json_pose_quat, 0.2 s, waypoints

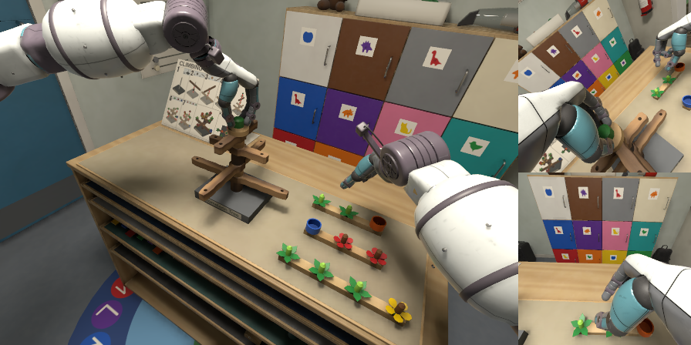R 898 -243 153, 14 47 -87, 96 -29 -1, 13, tips 21 35 153, 23 81 155, 9 55 93. L 820 71 274, 0 2 -100, -93 36 1, 22, tips 22 -37 153, 34 -80 154, 9 -79 154. Base. Camera 277 -255 572, 73 34 -59, 46 -88 7
{"right": {"position": [0.898, -0.243, 0.153], "rotation": [0.155, -0.778, -0.573, -0.204], "gripper": 0.013, "thumb": [0.021, 0.035, 0.153], "index": [0.023, 0.081, 0.155], "middle": [0.009, 0.055, 0.093]}, "left": {"position": [0.820, 0.071, 0.274], "rotation": [0.003, -0.567, 0.824, 0.007], "gripper": 0.022, "thumb": [0.022, -0.037, 0.153], "index": [0.034, -0.080, 0.154], "middle": [0.009, -0.079, 0.154]}, "base": [0.000, 0.000, 0.000]}

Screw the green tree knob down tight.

{"right": {"position": [0.898, -0.243, 0.152], "index": [0.023, 0.082, 0.155]}, "left": {"position": [0.821, 0.070, 0.275], "rotation": [-0.002, -0.393, 0.920, 0.000], "gripper": 0.007, "thumb": [0.022, -0.050, 0.149], "index": [0.033, -0.073, 0.153], "middle": [0.009, -0.074, 0.152]}}
